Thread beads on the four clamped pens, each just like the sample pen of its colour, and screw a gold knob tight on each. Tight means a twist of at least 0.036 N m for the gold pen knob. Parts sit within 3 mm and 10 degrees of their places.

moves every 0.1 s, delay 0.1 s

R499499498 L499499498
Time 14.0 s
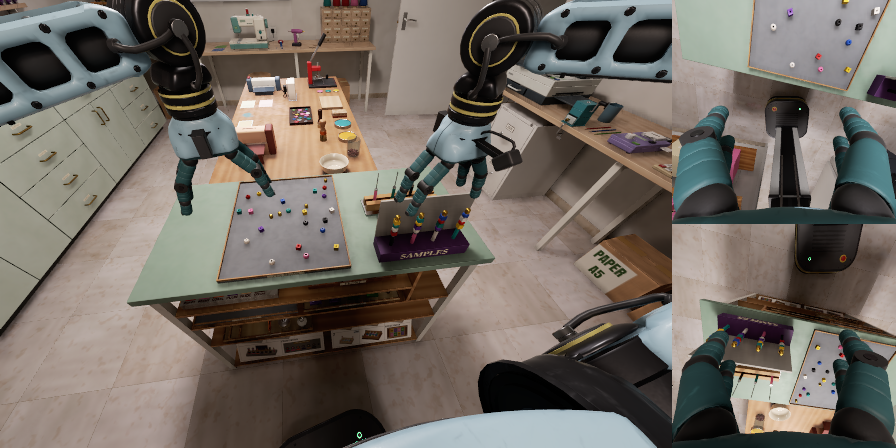C547 R544569332500600500406500466112t519434631i519566631m481566631r481434631e600512279 L453567329500600500594500534112t519566631i519434631m481434631r481566631e412523266 E480547

L498499497
L496499496
L491500492
L485500488
L479500483
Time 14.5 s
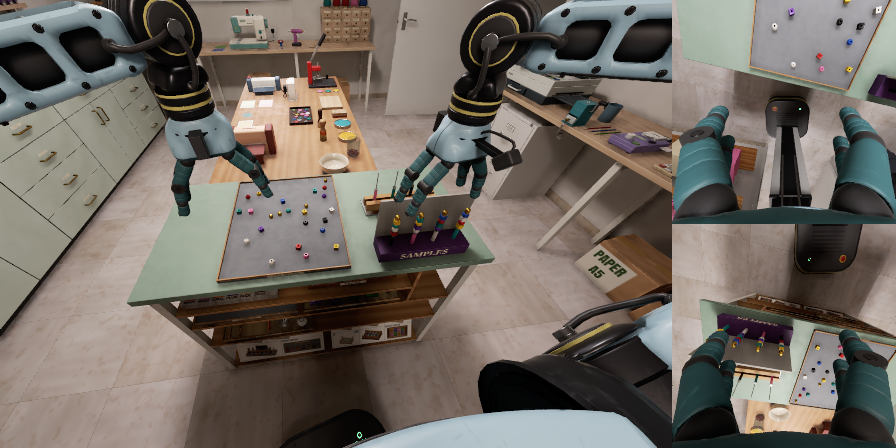C547 R544569331500600500406500466112t519434631i519566631m481566631r481434631e600512279 L452567328500600500594500534112t519566631i519434631m481434631r481566631e410523265 E480547

L473499479
L468499474
L463499471
L460500468
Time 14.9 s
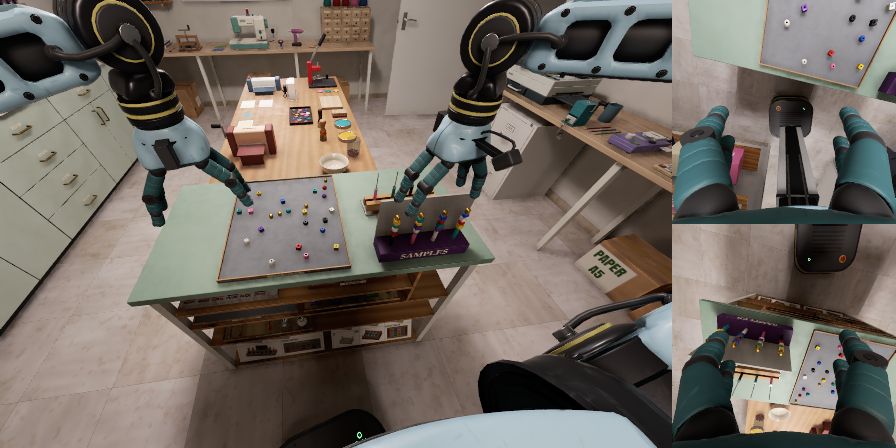C547 R544569331500600500406500466112t519434631i519566631m481566631r481434631e600512279 L444566322500600500594500534112t519566631i519434631m481434631r481566631e402524259 E480547

L456500465
L454500463e468507460
L452499462e471508458
L453499462e474510458
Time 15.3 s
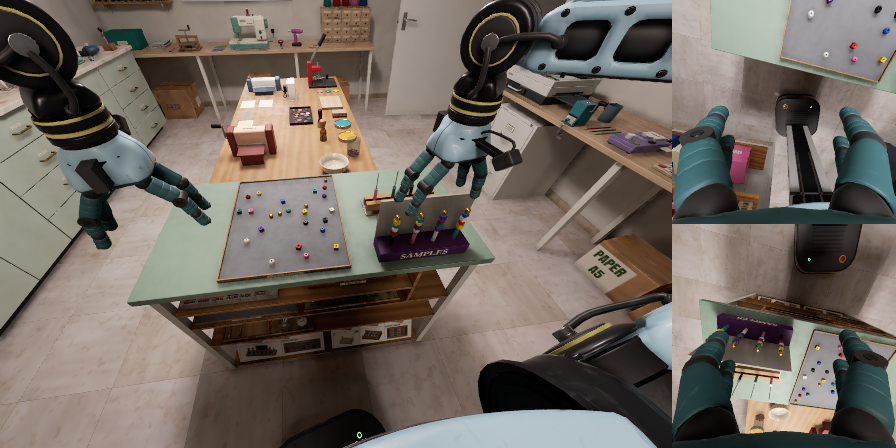C547 R544569331500600500406500466112t519434631i519566631m481566631r481434631e600512279 L429567311500600501594500534112t519566631i519434631m481434631r481566631e389526246 E480547

L453499463
L455500464
L456500466
L460500469
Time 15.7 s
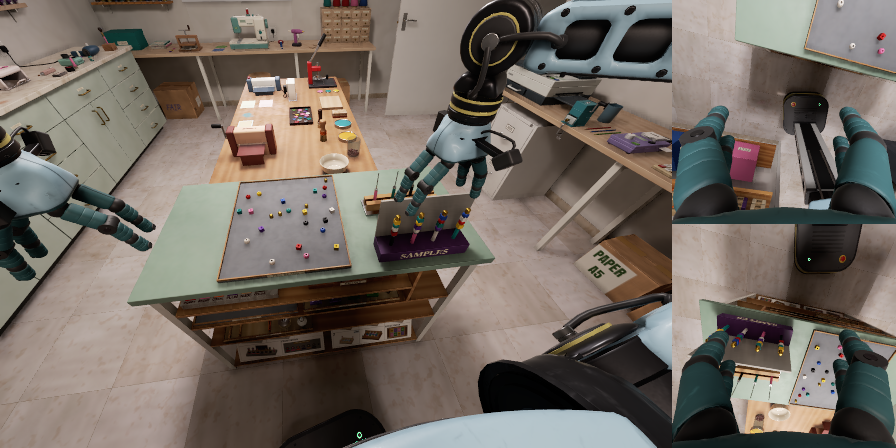C547 R544569332500600500406500466112t519434631i519566631m481566631r481434631e600512279 L413566298500600501594499534112t519566631i519434631m481434631r481566631e381530231 E480547

R501500499 L464500472
L470500475
L475500479
L481499484
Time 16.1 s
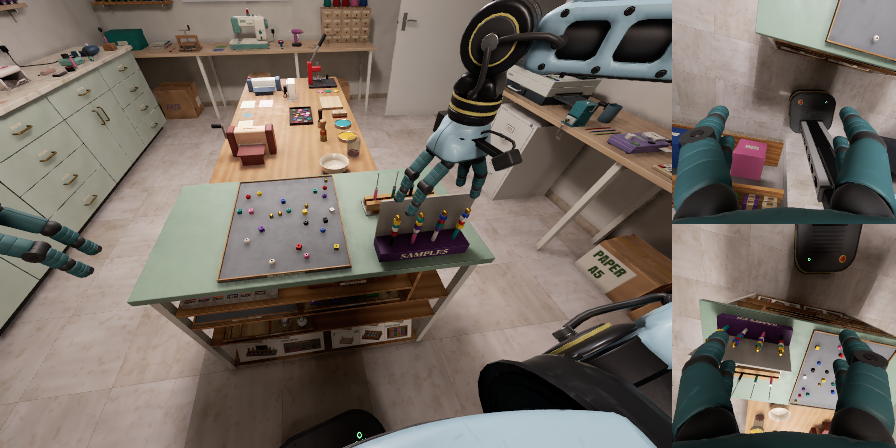C547 R545569332500600500406500466112t519434631i519566631m481566631r481434631e601512279 L400567289501600501594499534112t519566631i519434631m481434631r481566631e377536220 E480547

L487499489
L493499493
hold
hold
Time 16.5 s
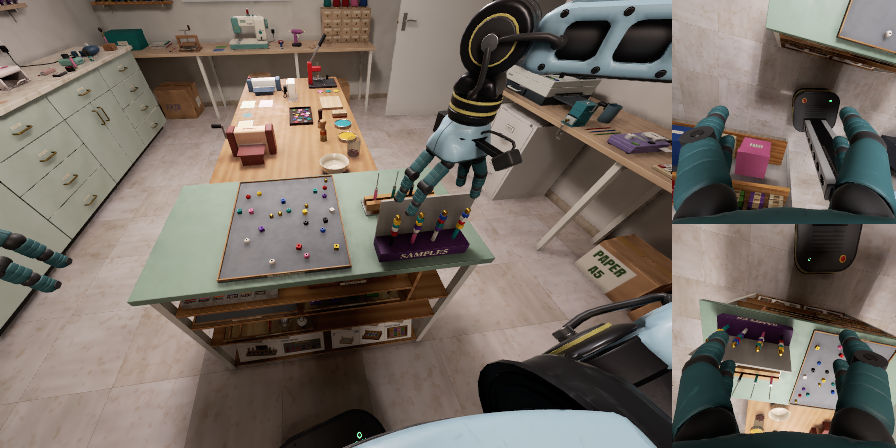C547 R545569332500600500406500466112t519434631i519566631m481566631r481434631e601512279 L395566284500600500594500534112t519566631i519434631m481434631r481566631e376538215 E480547

L500500499
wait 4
L501499498
hold
hold
hold
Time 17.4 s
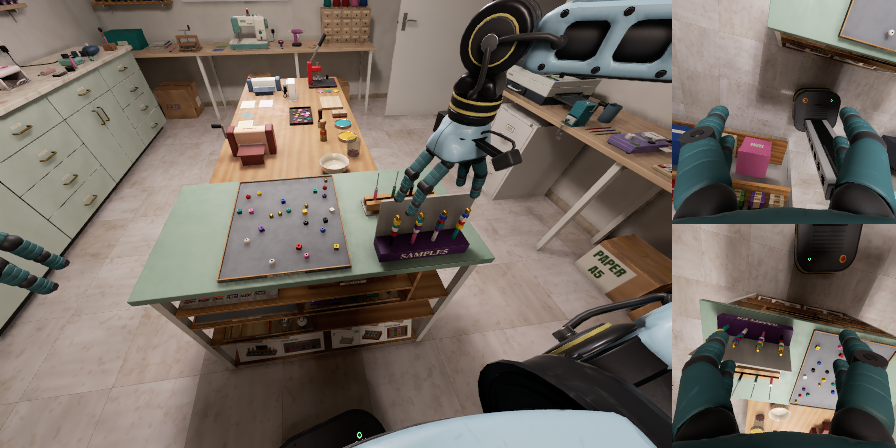C547 R545569332500600500406500466112t519434631i519566631m481566631r481434631e601512279 L394567284500600500594500534112t519566631i519434631m481434631r481566631e375539215 E480547

E497500
E479500
E449499
E417498
E396498
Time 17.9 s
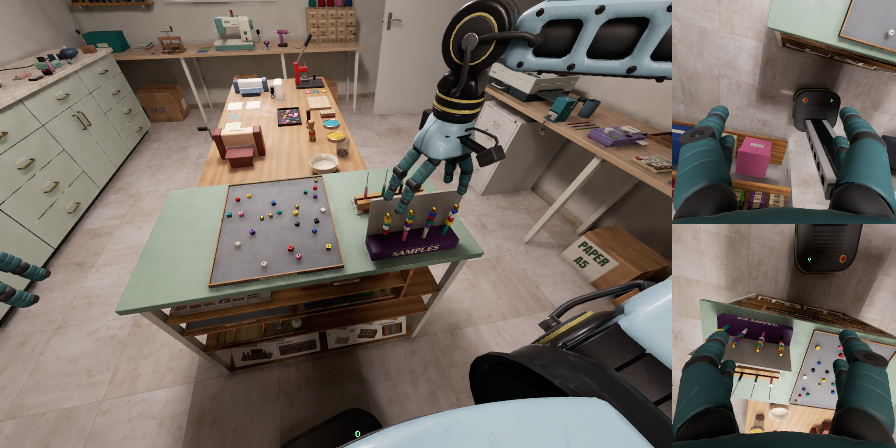C547 R536569335500600500409500458112t519434631i519566631m481566631r481434631e596512287 L390567275500600500591500542112t519566631i519434631m481434631r481566631e377539205 E475546

E395498
E414498
E447499
hold
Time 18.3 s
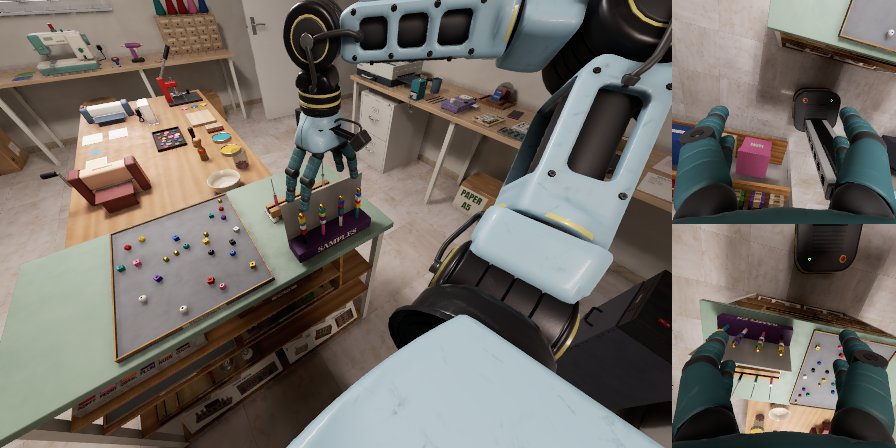C546 R489569341500600500435500424112t519434631i519566631m481566631r481434631e563512322 L381567226500600500565500576112t519566631i519434631m481434631r481566631e398539156 E451546

hold
hold
hold
hold
